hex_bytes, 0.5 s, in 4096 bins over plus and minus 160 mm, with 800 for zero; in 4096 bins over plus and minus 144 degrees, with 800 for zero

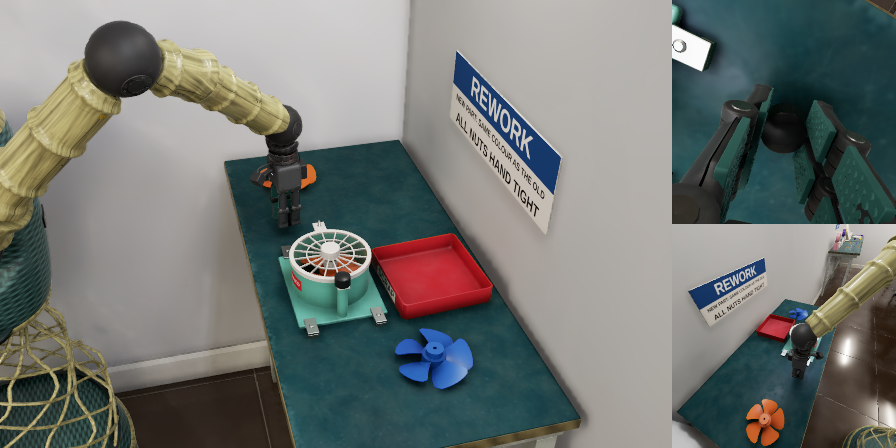R -115 977 1415, 0 100 0, -39 0 92, 28. Camera 1025, 0 58 82, 100 0 0

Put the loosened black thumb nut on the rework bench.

80A82691C7FF802813CA5
